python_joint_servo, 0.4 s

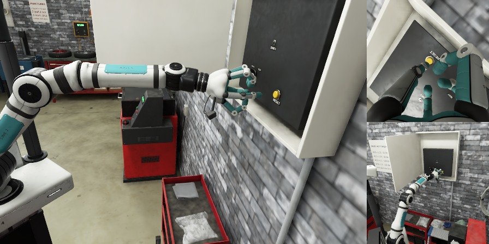R joints -41 30 60 -72 18 -4, 749 512 1602, 91 41 -10, -38 90 22, 28, tips 0 -8 150, 27 -9 115, 17 23 115, -17 24 115, -28 -9 115. Torso joints 836. Camera 930 -168 1823, -48 76 -44, 83 56 5
arm.servo_j([-0.724, 0.517, 1.053, -1.255, 0.315, -0.078])
arm.gripper.move(0.028)
arm.move_thumb(0.000, -0.008, 0.150)
arm.move_index(0.027, -0.009, 0.115)
arm.move_middle(0.017, 0.023, 0.115)
arm.move_ring(-0.017, 0.024, 0.115)
arm.move_little(-0.028, -0.009, 0.115)
torso.move(0.836)

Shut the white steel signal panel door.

arm.servo_j([-0.724, 0.518, 1.053, -1.254, 0.315, -0.079])
arm.gripper.move(0.158)
arm.move_thumb(0.000, -0.085, 0.149)
arm.move_index(0.085, -0.027, 0.147)
arm.move_middle(0.053, 0.072, 0.147)
arm.move_ring(-0.052, 0.072, 0.147)
arm.move_little(-0.085, -0.027, 0.147)
